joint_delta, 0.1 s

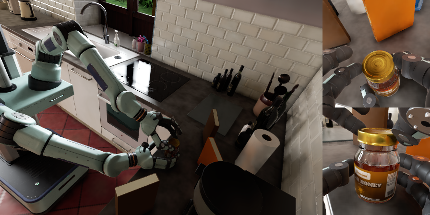R joints 1 92 30 38 68 35 -59, 930 160 858, 61 79 -5, 79 -62 0, 55, tips 0 -40 176, 15 38 178, -15 38 178. L joints -29 63 -33 72 102 -22 12, 927 160 925, 81 25 -53, 19 -97 -17, 53, tips 0 37 177, 15 -45 178, -15 -32 180. Torso joints 442. Camera 1058 -383 1508, -30 74 -60, 87 47 15

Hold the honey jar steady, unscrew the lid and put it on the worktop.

R501499501502502498498485t500529491i500476493m500477494 L517521556439609364487485t500488497i500500500m500513497 T499
